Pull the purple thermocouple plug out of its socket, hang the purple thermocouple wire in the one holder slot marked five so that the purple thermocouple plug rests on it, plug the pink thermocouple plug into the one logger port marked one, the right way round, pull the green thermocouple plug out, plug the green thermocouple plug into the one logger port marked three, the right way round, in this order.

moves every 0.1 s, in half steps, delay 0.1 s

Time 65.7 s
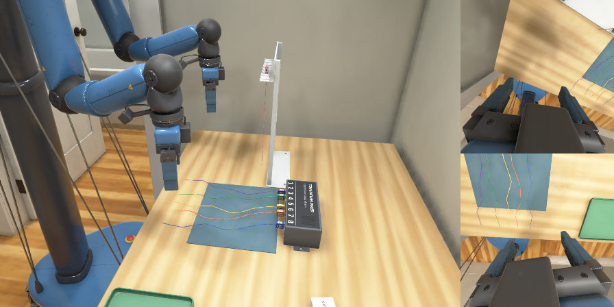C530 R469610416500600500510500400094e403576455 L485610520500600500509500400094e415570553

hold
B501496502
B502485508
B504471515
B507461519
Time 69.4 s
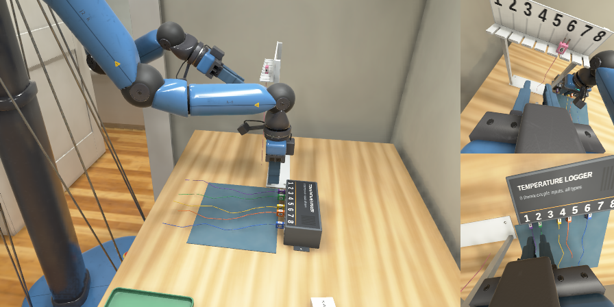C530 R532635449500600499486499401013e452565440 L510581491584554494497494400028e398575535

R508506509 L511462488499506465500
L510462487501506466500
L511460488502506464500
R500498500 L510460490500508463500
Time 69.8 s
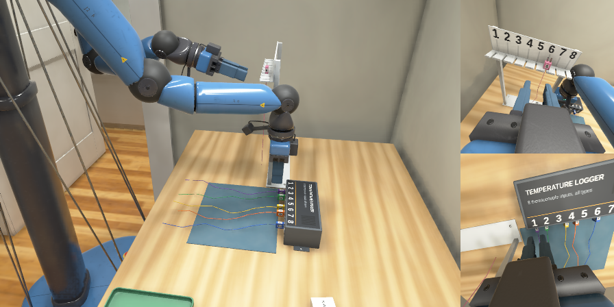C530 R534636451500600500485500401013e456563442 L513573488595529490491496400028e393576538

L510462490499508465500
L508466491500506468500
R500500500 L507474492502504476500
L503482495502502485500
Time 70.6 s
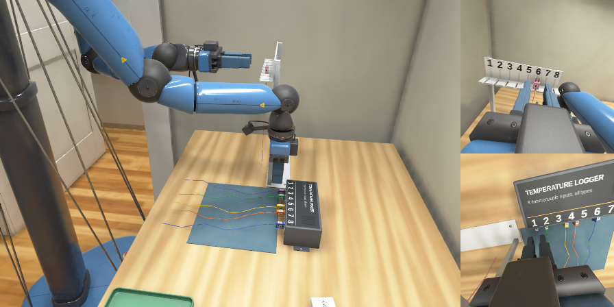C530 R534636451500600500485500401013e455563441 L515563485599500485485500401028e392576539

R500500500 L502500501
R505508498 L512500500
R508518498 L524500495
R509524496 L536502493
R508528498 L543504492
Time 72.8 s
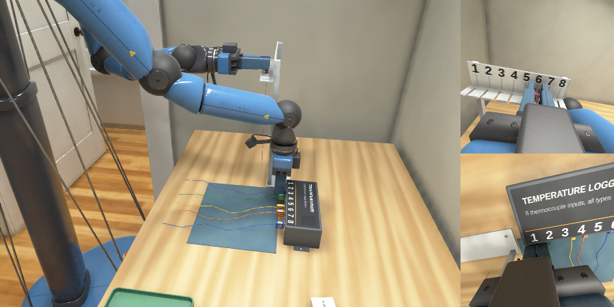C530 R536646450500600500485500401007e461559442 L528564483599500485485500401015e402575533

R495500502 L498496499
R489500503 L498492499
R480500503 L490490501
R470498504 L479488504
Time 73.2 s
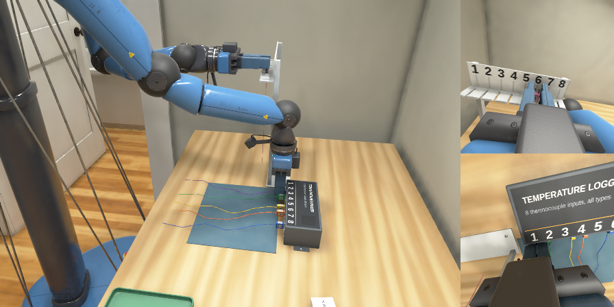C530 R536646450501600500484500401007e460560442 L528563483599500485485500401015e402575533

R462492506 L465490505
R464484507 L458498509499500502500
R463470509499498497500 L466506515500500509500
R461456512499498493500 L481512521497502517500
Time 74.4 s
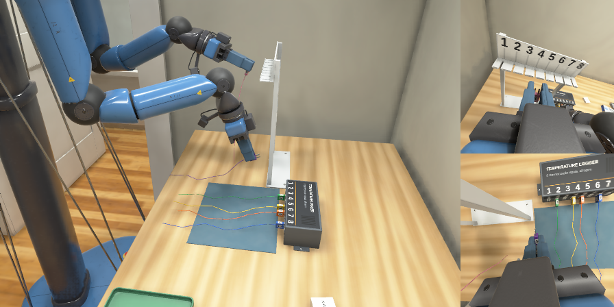C530 R515624463539592502495504400007e416576438 L517571497588540474479484404015e395576539

R482446536503490463500 L472512533486524520500
R490438538503490463500 L472510530487524518500
R497432537503488463500 L477508524490520513500
R503428536505488464500 L487506515492514509500
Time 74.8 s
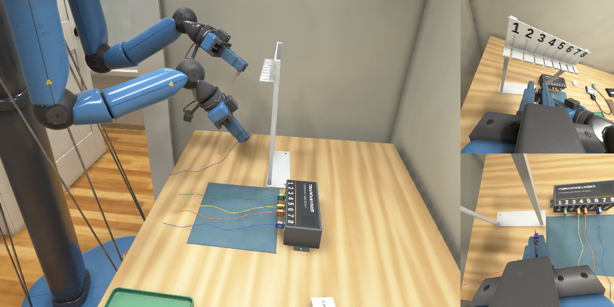C530 R511612471563578506504505400007e402576433 L511574505574550455466471411015e394576541

R505426535505490464500 L494502506
R505424535505490464500 L497500501
R504424537505488464500
R503424536504488465500
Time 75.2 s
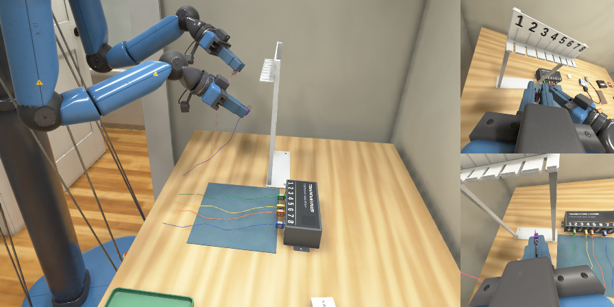C530 R512595479581557514513505401007e397575429 L509574507569551449461467414015e395576541

R503424536504490465500
R502422538505490464500
R503424536505488464500
R506430531503490467500
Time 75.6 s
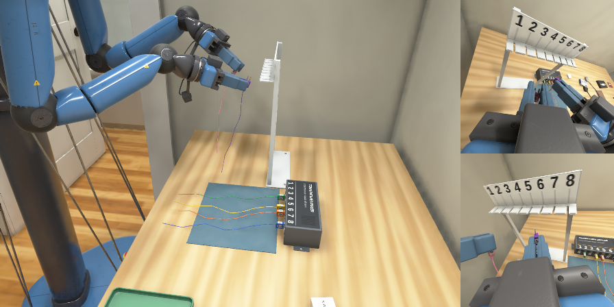C530 R512578487592533522523503403007e396575427 L509574507569551449461467414015e395576541

R519448520502492476500
R534466510502496485500
R541482500
R540494495
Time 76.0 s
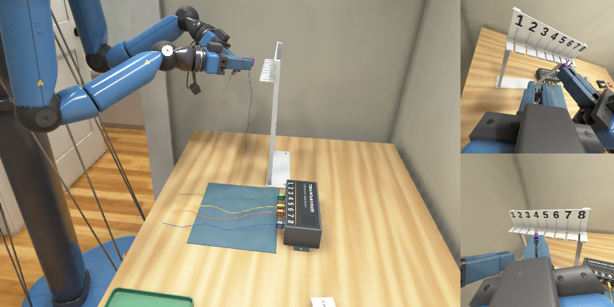C530 R516566492595515528529500404007e398575428 L508574507569551449462467414015e395576541

R531498494
R524500495
R519500495
R518500496
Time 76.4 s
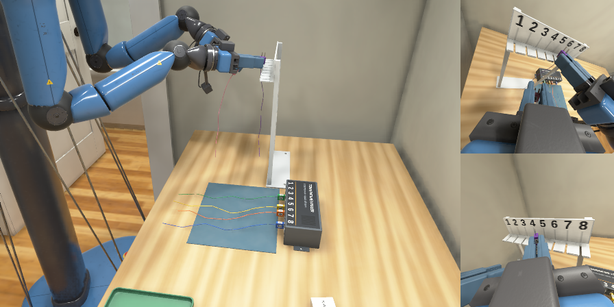C530 R524566491595515528528500404007e402576432 L509574507569551449462467414015e395576541

R514502499
R510504499
R505504498
R503504499
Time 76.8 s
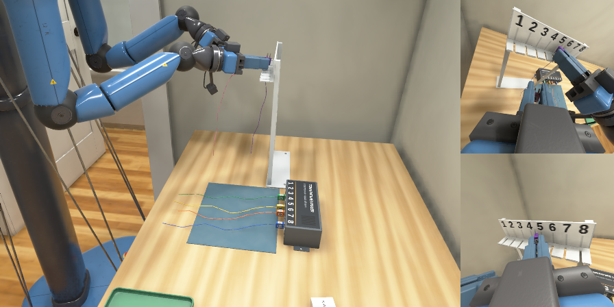C530 R527566490595515528528500404007e404576434 L509574507569551449462467414015e395576541

hold
hold
hold
hold
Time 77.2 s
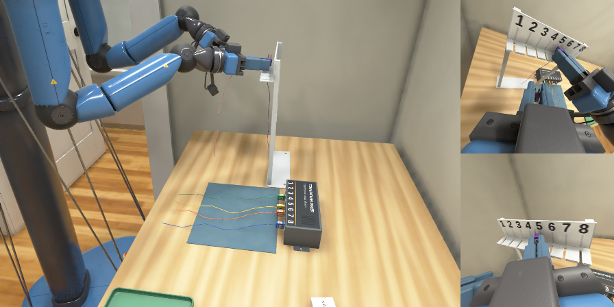C530 R527567490595515528528500404007e405576434 L509574507569551449462467414015e395576541

hold
hold
hold
hold
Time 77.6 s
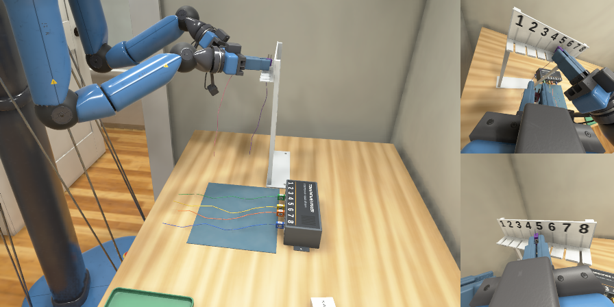C530 R527567490595515528528500404007e405576434 L509574507569551449462467414015e395576541

hold
hold
hold
hold
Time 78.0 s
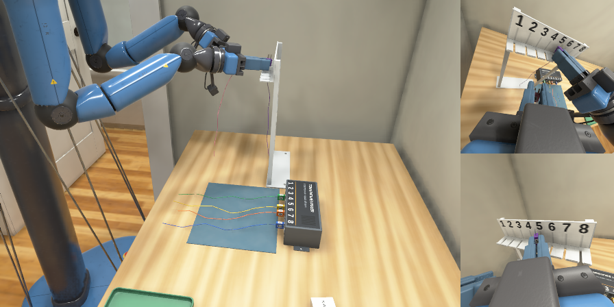C530 R527567490595515528528500404007e405576434 L509574507569551449462467414015e395576541

hold
hold
hold
hold
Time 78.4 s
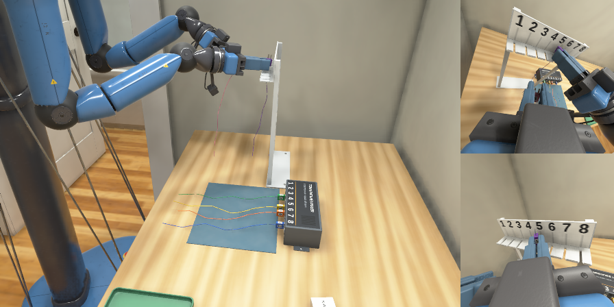C530 R527567490595515528528500404007e405576434 L509574507569551449462467414015e395576541

hold
hold
hold
hold
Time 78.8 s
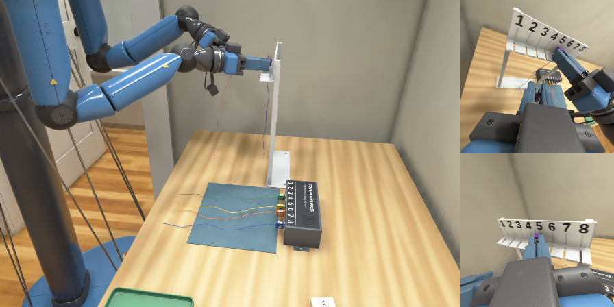C530 R527567490595515528528500404007e405576434 L509574507569551449462467414015e395576541

hold
hold
hold
hold
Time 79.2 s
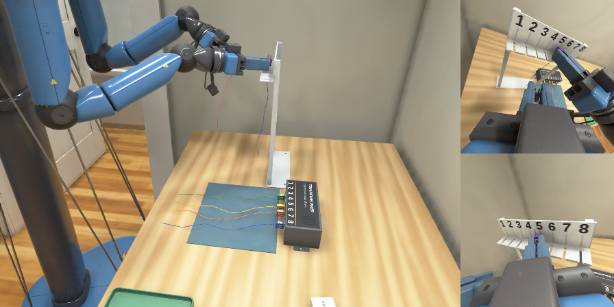C530 R527567490595515528528500404007e405576434 L509574507569551449462467414015e395576541

hold
hold
hold
hold
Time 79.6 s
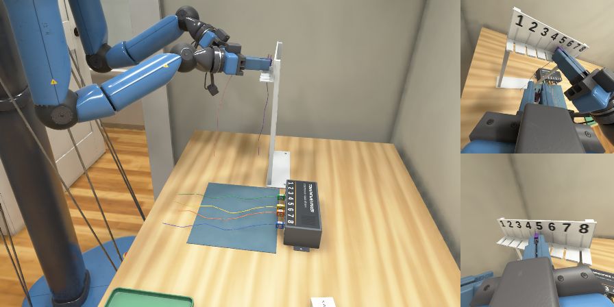C530 R527567490595515528528500404007e405576434 L509574507569551449462467414015e395576541

hold
hold
hold
hold
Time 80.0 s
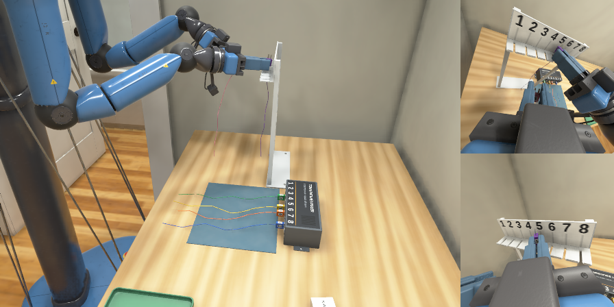C530 R527567490595515528528500404007e405576434 L509574507569551449462467414015e395576541

hold
hold
hold
hold
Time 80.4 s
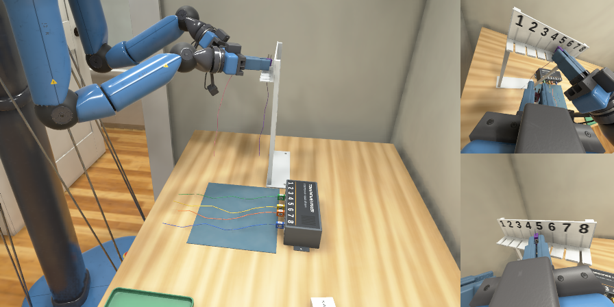C530 R527567490595515528528500404007e405576434 L509574507569551449462467414015e395576541

R500500500500500500510
R500500500500500500507
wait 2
R498498499
R494496499
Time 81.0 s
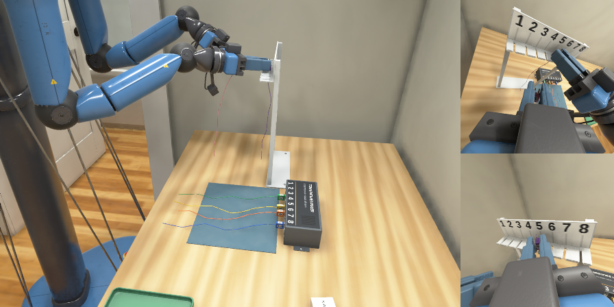C530 R527567490595515528528500404014e405576434 L509574507569551449462467414015e395576541

R487496495
R477494492
R467494488501500503508 L499500497499502502500
R459500479502498508500 L500504488495504502500
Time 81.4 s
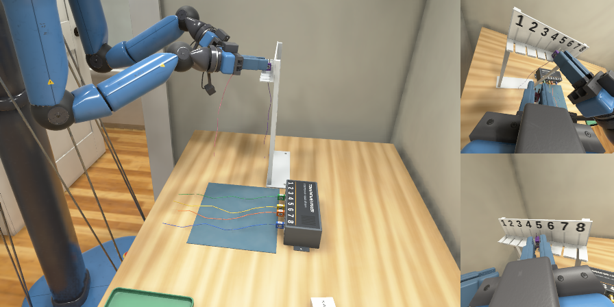C530 R525566489595515528528500404014e402576432 L509574507569551449462467414015e395576541

R453510469503498515500 L499510477489508503500
R447518461502500524500 L497516461483514506500
R444526457504500530500 L495520449479518509500
R444530457503500531500 L495524444477520508500
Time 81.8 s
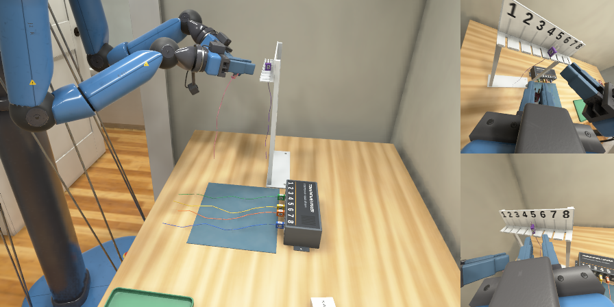C530 R514568483592525529529505404022e393575427 L508577502564549441457459419015e396576541

R445530460502498533500 L493524443475522507500
R450532467501498535500 L489522443474522509500
R455534474499498534500 L485518441474522509500
R457534478499496534500 L479516440476524510500
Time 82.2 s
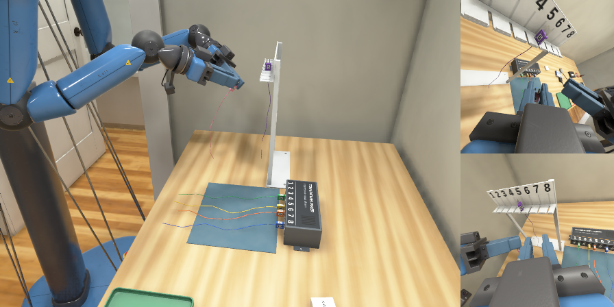C530 R502575474583547531527514405022e384572425 L507582489551540423449442436015e399575541

R458534481498496536500 L474514440479524509500
R459532484496496535500 L473512441480524507500
R462528486497496530500 L475510447480522507500
R472520489499498522500 L481506461485516506500
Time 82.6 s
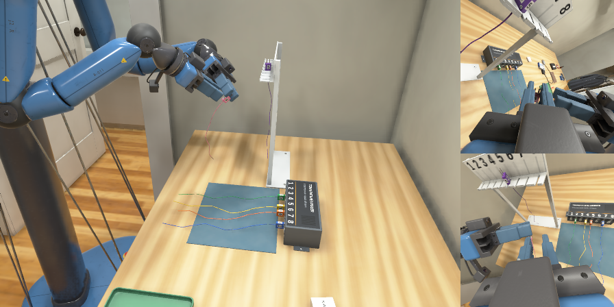C530 R492582470567567532526520405022e383572427 L502585475533528410443430457015e403575539

R482512492499500513500 L489504475492510502500
R491506495501500507500 L494502490
hold
hold
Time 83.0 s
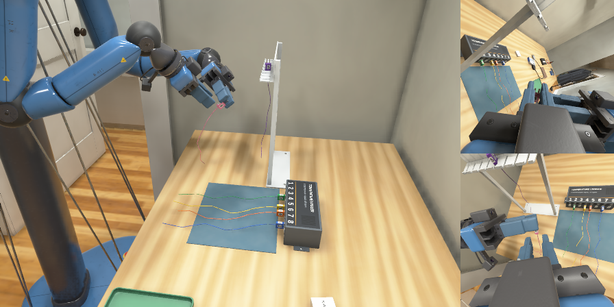C530 R488585468558575533524522406022e383572429 L499586469525522406442425468015e405574538

hold
hold
hold
hold
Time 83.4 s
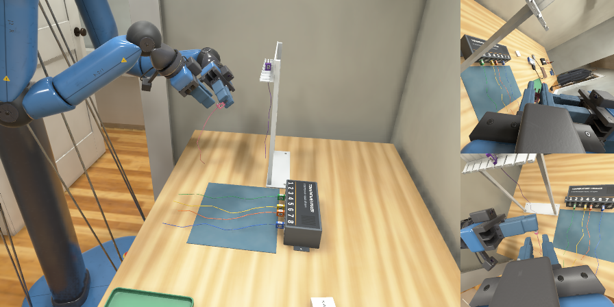C530 R488585468558575533524523406022e383572429 L499586469525522406442425467015e405574539

hold
hold
R502504504
R506510506
R509514508
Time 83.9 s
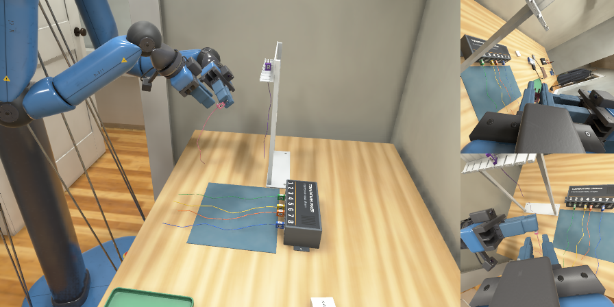C530 R488586468558575533524523406022e383572429 L499586469525522406442425467015e405574539

R512516507
R512516507
R512514507
R510508506
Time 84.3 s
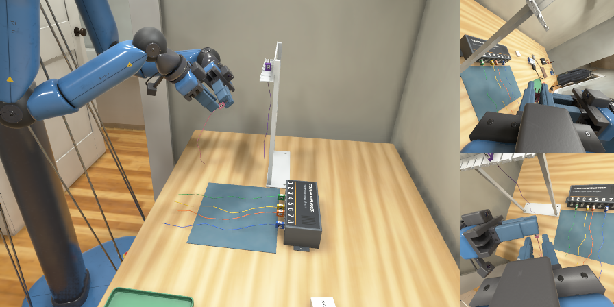C530 R491589470558575533524523406022e385573429 L499586469525522406442425467015e405574539

R507506504
hold
hold
R501500498500500500478
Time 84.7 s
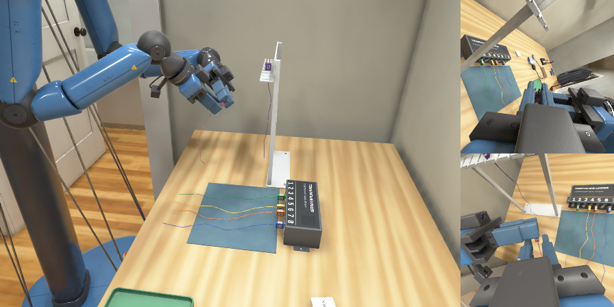C530 R492591471558575533524523406022e386573429 L499586469525522406442425467015e405574539

hold
hold
hold
hold
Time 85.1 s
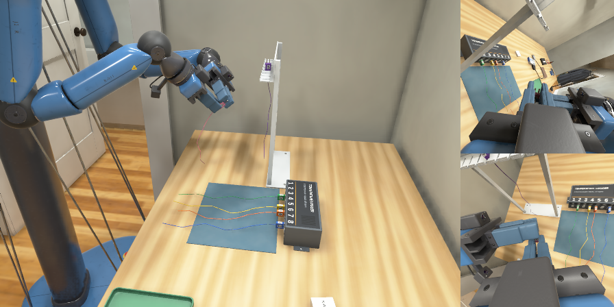C530 R492591470558575533524523406007e386573429 L499586469525522406442425467015e405574539

hold
hold
hold
L500500500500500500511
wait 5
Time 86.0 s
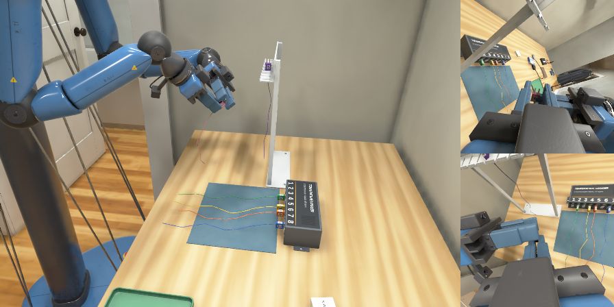C530 R492591470558575533524523406007e386573429 L499586469525522406442425467026e405574538

L498498503
L497498510
R501502498499500502500 L495496518
R506508497498502503500 L492490530
R519526490497504510500 L490484538
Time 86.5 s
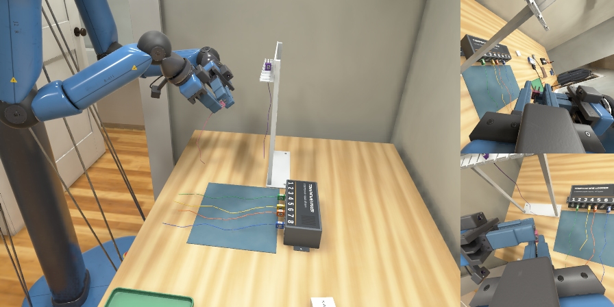C530 R493591470557575533524522406007e387573429 L498586471525522406442425467026e404575539

R534548480494506519500 L487480539
R547564474491508527500 L488478533
R556574470490512534500 L492480523
R557578468489512535500 L496486511
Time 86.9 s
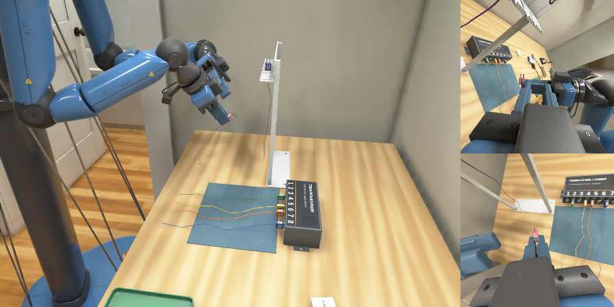C530 R499601466548583527517521404007e397575433 L495582479525522406442425467026e401575541

R557576468487512534500
R557576468487514532500
R557576468485516531500
R556574470486516529500
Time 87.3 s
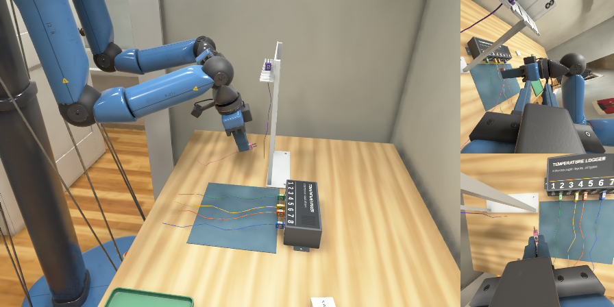C530 R513618459527595516502516401007e419576438 L495580481525522406442425467026e401575541

R557572472486516529500
R551568474486514524500
R541560480489512519500
R530552487493508512500
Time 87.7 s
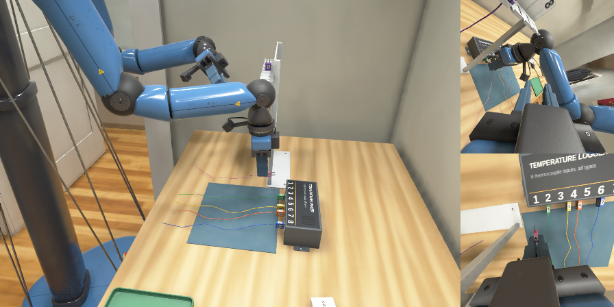C530 R525635453506600503489504401007e442569440 L495580481525522406442425467026e401575541

R518538492
R508528498499500502500 L497498501
R503518499500500500500
R502510501
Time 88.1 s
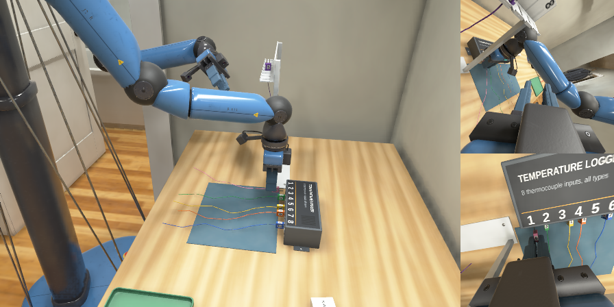C530 R530644451499600500485500401007e454564442 L495580481525522406442425467026e401575541

hold
hold
R500500500
hold
R503500499
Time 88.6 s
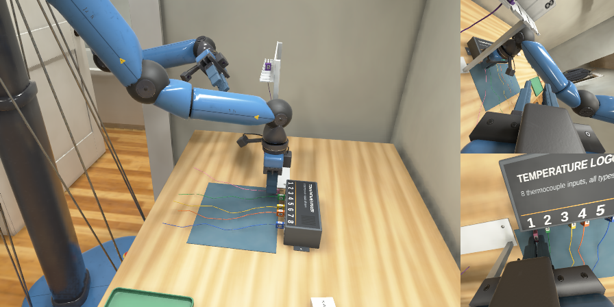C530 R530646451500600500485500401007e454564442 L495580481525522406442425467026e401575541

R505500498
R508500498
R510500499
R510498499
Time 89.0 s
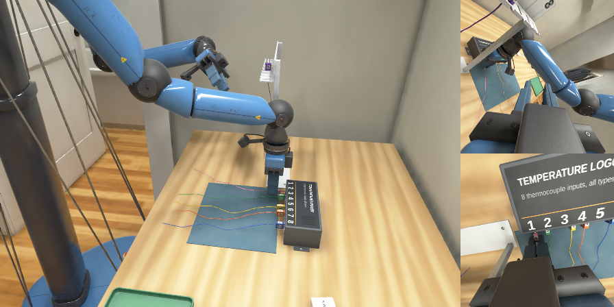C530 R531646451500600500485500401007e456563442 L495580481525522406442425467026e401575541

R511498497
R513498498
R515498497
R517498498
